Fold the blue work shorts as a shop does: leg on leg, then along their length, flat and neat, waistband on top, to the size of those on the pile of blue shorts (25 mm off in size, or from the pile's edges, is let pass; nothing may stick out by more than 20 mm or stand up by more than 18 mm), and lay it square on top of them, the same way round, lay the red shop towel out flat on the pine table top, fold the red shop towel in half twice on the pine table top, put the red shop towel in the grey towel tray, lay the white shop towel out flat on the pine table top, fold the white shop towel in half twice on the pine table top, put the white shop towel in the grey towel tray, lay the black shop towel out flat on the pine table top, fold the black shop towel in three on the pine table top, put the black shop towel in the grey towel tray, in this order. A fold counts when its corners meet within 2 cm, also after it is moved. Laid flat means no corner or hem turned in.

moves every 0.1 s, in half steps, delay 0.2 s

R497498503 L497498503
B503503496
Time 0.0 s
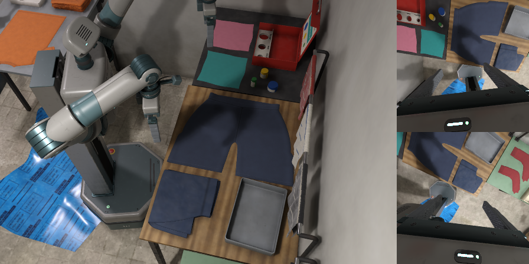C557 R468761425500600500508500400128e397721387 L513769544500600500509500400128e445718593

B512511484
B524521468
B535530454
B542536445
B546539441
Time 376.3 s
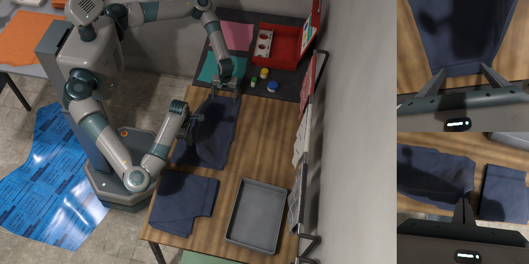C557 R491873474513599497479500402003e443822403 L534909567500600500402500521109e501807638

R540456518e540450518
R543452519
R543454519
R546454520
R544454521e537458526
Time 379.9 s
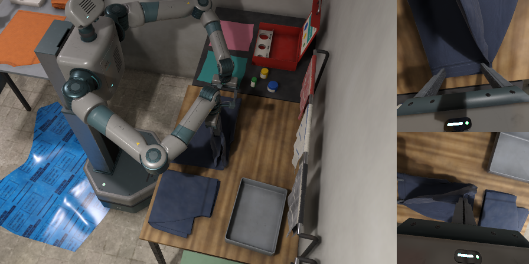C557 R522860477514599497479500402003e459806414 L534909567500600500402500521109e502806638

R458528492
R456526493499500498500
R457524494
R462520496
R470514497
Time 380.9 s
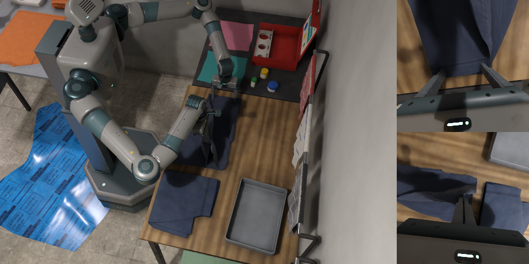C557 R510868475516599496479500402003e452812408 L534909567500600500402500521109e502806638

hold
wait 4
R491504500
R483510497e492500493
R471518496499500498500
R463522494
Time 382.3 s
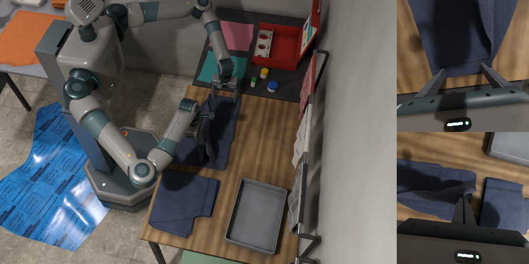C557 R502874474518598496479500402003e446815403 L534909567500600500402500521109e502806638

R456530497
R457530499498500496500
R457530499
R457532499
R459532498499500498500
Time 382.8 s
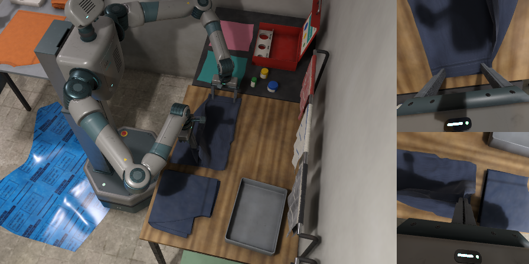C557 R494881473520598495479500402003e441820401 L534909567500600500402500521109e502806638

R460532500
R461532502499500498500
R459532503499500498500
R459534503500500496500
R459534503
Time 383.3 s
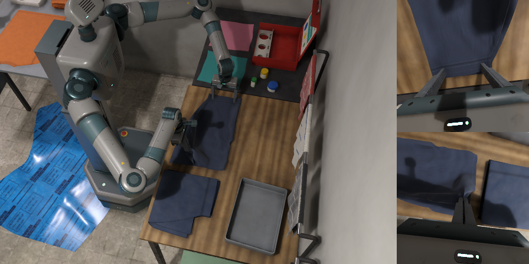C557 R486888473521598495479500402003e436824399 L534909567500600500402500521109e502806638

R459534503
R462532503499500498500e482518495
R462534503e482518495
R462534503
R462534503
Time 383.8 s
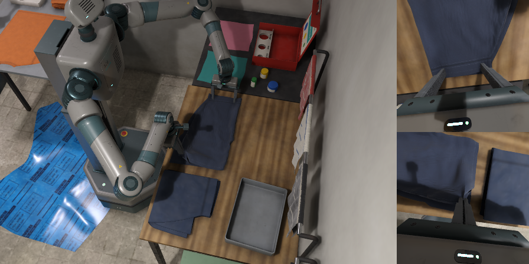C557 R478895473524597495479500402003e432829398 L534909567500600500402500521109e502806638

R466528503
R475522503
R486512503
R492504502
hold
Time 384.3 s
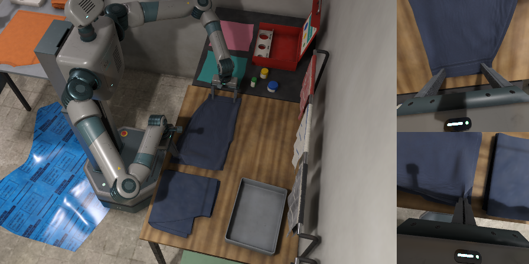C557 R471901474524597495479500402003e428833397 L534909567500600500402500521109e502806638

hold
hold
R498504501500500504500
R496508500501500506500
R494516501503500510500
R492520502504500512500
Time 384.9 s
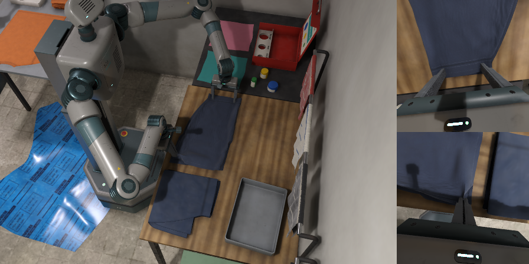C557 R471902474523597495479500402003e428833398 L534909567500600500402500521109e502806638

R490524503503500514500
R492522502504500516500
R492520502503500514500
R494514501503500510500
hold
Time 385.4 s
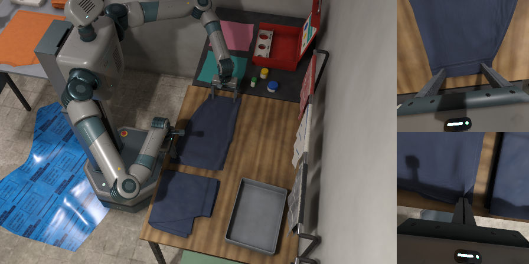C557 R469906474514599497479500402003e429834398 L534909567500600500402500521109e502806638

hold
R497504499
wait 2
R497504499499500503510
R497504499499500503514
R498504501500500504500
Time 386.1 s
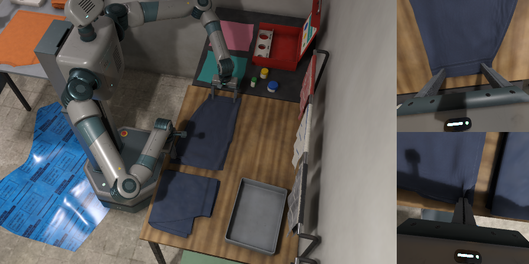C557 R469908474511599498479500402003e429834398 L534909567500600500402500521109e502806638

R498500501502500504509
hold
R500500500501500502508
R500500500499500503500
R500500500500500504509
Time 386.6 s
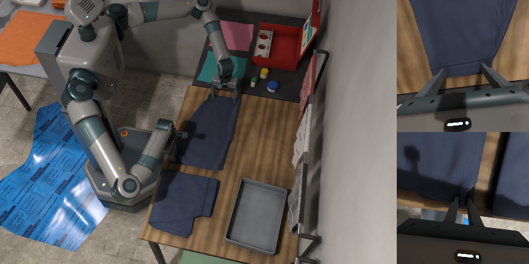C557 R469908474508600498479500402033e429834398 L534909567500600500402500521109e502806638

hold
R498500501502500504500
hold
hold
hold
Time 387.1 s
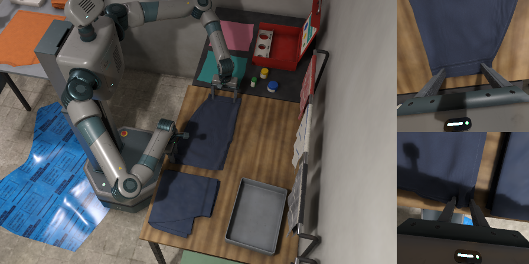C557 R469909474505600499479500402043e429834399 L534909567500600500402500521109e502806638

hold
R498482501
R498464501500498500497
R500454500500492496500e510470493
R500456500501486493500e504470489
R503464501501478488500
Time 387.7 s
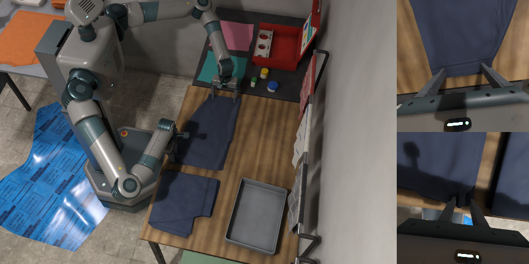C557 R469906474505600499479500402040e430832398 L534909567500600500402500521109e502806638

R504474500502472486500
R508480498504468485500
R512482496504468485497
R514482497503468483500
R517482498503468483497
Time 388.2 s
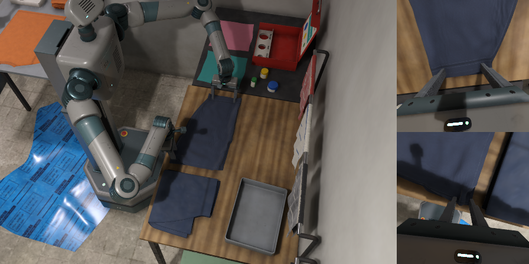C557 R470899474514599502497503400040e427827394 L534909567500600500402500521109e502806638

R518482496503468483500
R521482497503468483500
R522482496503468483500
R522482496503468483497
R524482495503468483500
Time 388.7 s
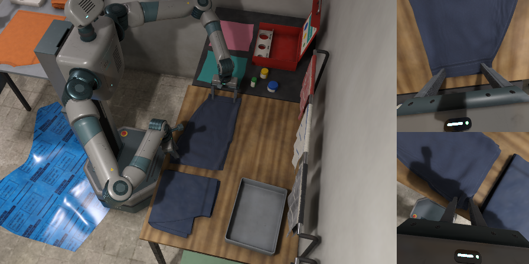C557 R474896473524597508520504402035e422824390 L534909567500600500402500521109e502806638

R524484495503468483500
R524486495503468483500
R524488495504468485497
R522490496505468484500
R522490496508470485497
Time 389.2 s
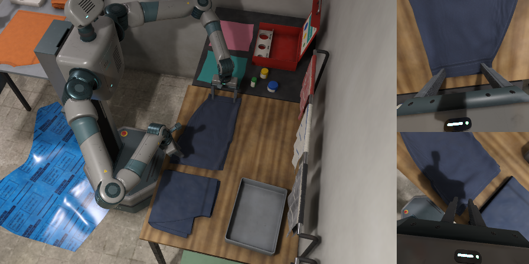C557 R479893472532593517542502409029e416820386 L534909567500600500402500521109e502806638

R521492497512472483500
R521494497516474483497
R521494497519474484500
R522494496522474485497
R522492496522474485500 L498502501
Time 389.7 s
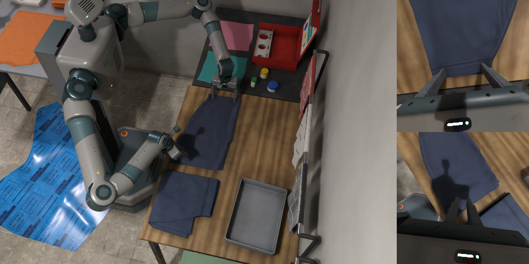C557 R484892471538587531561502420023e408817383 L534909567500600500402500521109e502806638

R522494496522476485497
R523494493522476485500
R524494495522476485496e493486495
R525494492521476483500
R528494493521476483497
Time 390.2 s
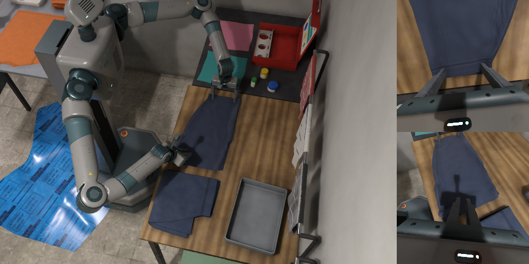C557 R489891470538577551575507434013e403814380 L534909567500600500402500521109e502806638

R527494491521476483500
R528494493521474483500
R528494493521474483500
R529494495521474483497
R529494495522474485500
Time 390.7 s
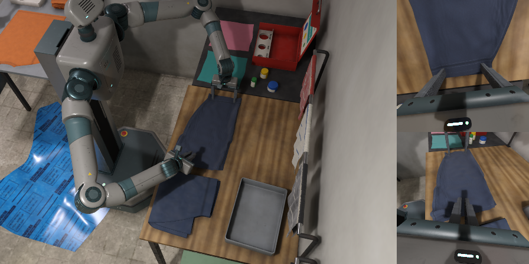C557 R494890468536564568586507449010e402817381 L534909567500600500402500521109e502806638

R529496495523474484495
R529496495523474484500
R529496495521476483500
R525496497517480485500
R519496497513486489500
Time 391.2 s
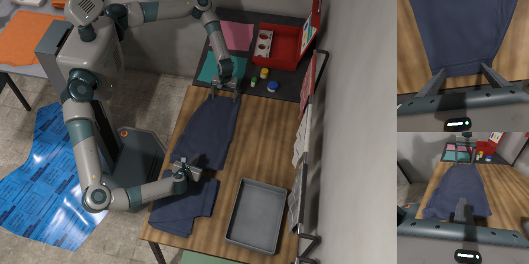C557 R501890466527549583594504467000e406829386 L534909567500600500402500521109e502806638

R511498499508492494500
hold
R500498500
hold
hold
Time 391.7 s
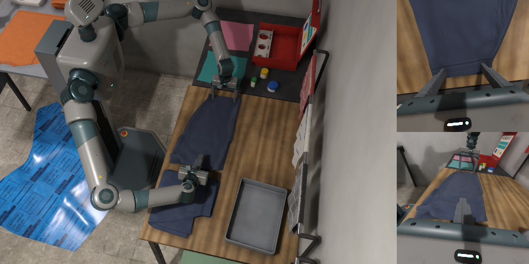C557 R504889465523540589597500475000e410833389 L534909567500600500402500521109e502806638

R486498507495502503500
R472498512488506504500e482472482
R453500517481512507500e468456471
R443502519475516508500e462444468
R436504523474518511500e463442469
R436504525474518511500
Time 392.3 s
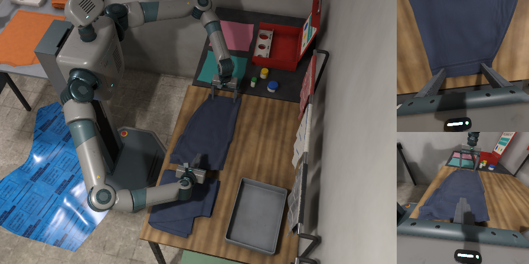C557 R499890467525547585596501471000e405827385 L534909567500600500402500521109e502806638

R439506526472518512500
R442506527472516512500
R444506527471514510500
R443510528472510512500
R443518533472504512500
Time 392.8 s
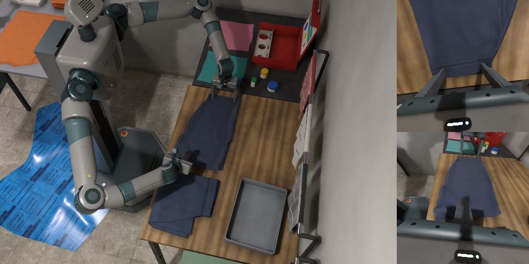C557 R487891472531565570591501459000e400815380 L534909567500600500402500521109e502806637

R442528536470496512500
R443538539470492512500e551512517
R450544538470490512500
R461540533475492512500
R471534528480494510500
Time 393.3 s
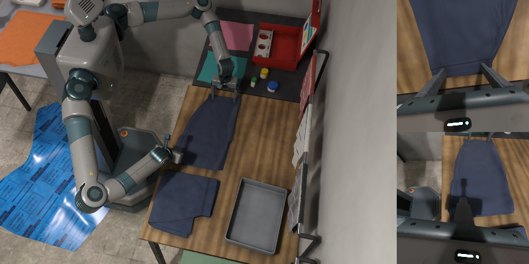C557 R475897479525580555591500459000e407815382 L534909567500600500402500521109e502806637

R484520517487496506500
hold
R496502502
hold
hold
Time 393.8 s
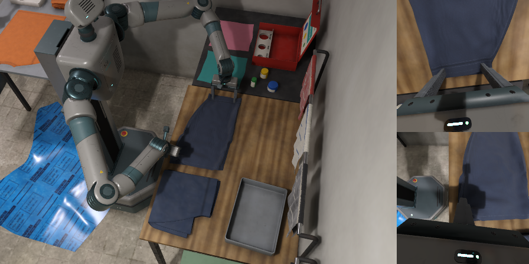C557 R471902483519587546592500462000e413818384 L534909567500600500402500521109e502806638

R497504499
R498508496
R496516491
R496520487
R494520483
R494516479
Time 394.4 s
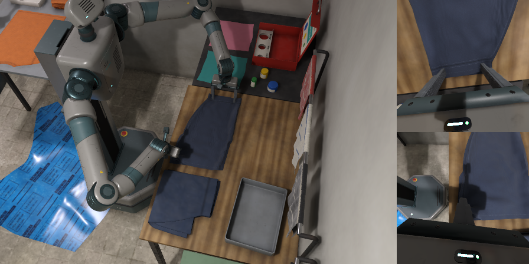C557 R470904482519587546592500462000e412819384 L534909567500600500402500521109e502806638

R492512475
R491508473
R488506472
R490504471
R490502471
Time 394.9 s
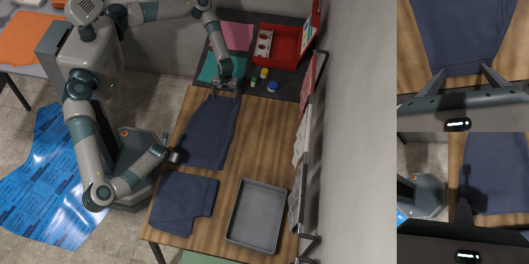C557 R469907477519587546593500462000e408818383 L534909567500600500402500521109e502806638

R491500473
R493500477
R493500481
hold
hold
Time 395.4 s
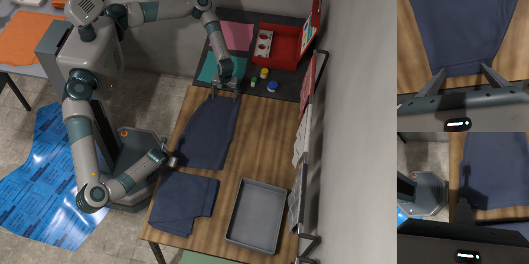C557 R467908471519586547593500462000e403816381 L534909567500600500402500521109e502806638

hold
R500498500
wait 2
R501490502496504502510 L497494499
R506480504495510503515 L497488499
R510466506491520504500 L496476497
R515458508489524505505 L496468497
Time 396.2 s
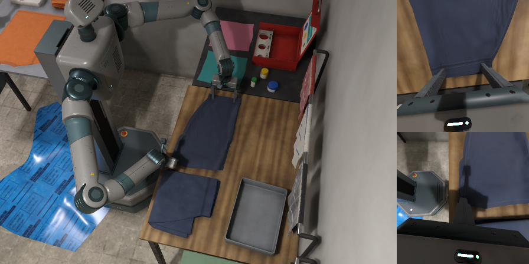C557 R467907470519587546592500461015e403815381 L534909567500600500402500521109e502806638

R512460507488524504500 L499468498
R510466506492518502500 L497474499
R504480504495512503500 L498486501
hold
hold
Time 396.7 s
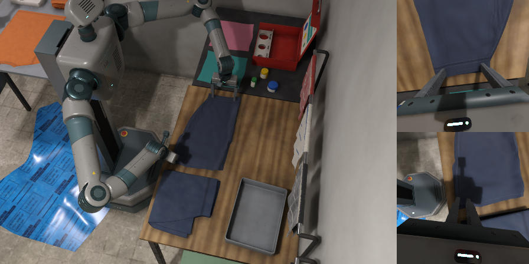C557 R470900471523590537585500448020e406815381 L534904566500600500402500521109e502803638

hold
hold
R513498505495498503511 L497498495
R529496508489498505533e558496518 L496498488
R551494513483496511500 L496498482
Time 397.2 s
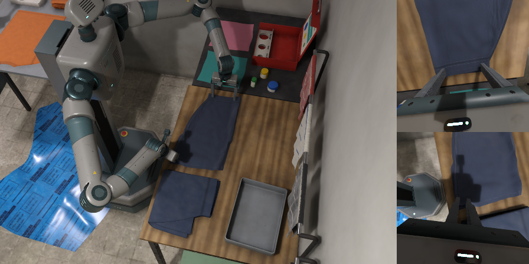C557 R470899471522591535585500447026e407815382 L534903566500600500402500521109e502803638

R565496515478494513522 L494500479
R573496517474494515500 L493498477
R573496517472494516519 L493498477
R571500518472494516500 L493500477
R571506518471494514518 L491502478
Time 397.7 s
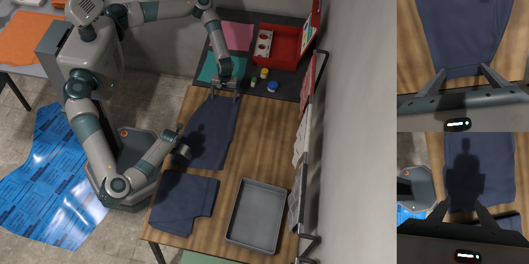C557 R485899475511597520587500450094e429814391 L533903561500600500402500521109e503804635

R572516520473494513500 L492506479
R572526520475494512508 L493510481
R560528517478496511500 L495512485
R542526513483496506500 L495510489
R521516507490498503500
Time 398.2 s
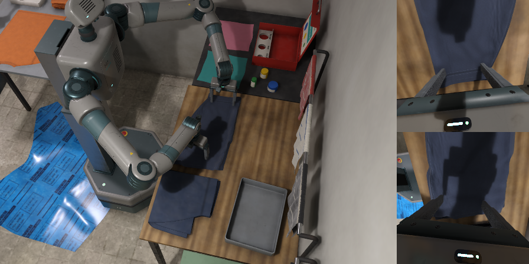C557 R499903478502600504589501454120e451814407 L532905557500600500402500521109e504805631

R508506503 L496500497
hold
hold
hold
R498504501 L498504501
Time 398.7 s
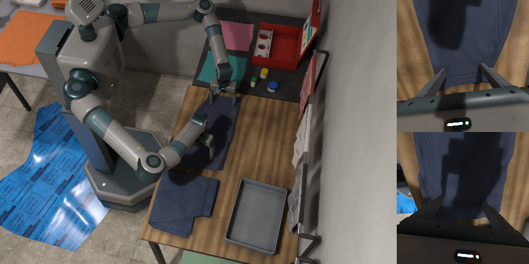C557 R502905479500600500589500454120e455815411 L532906556500600500402500521109e504806631

R498510501e504500504 L498508501
R498518501 L498514501
R498522501 L498516501
R497522499 L498516501
R497518499 L497514499
hold
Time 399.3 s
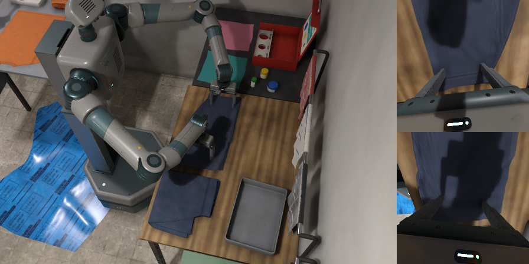C557 R502908479500600500589500454120e455816412 L532908557500600500402500521109e504808630

hold
hold
R504502500500496500500 L494502505500496500500e501500497
R511502499500492500500 L487502509500492500500e498498505
R521502501500486500500 L478502515500486500500e495500513
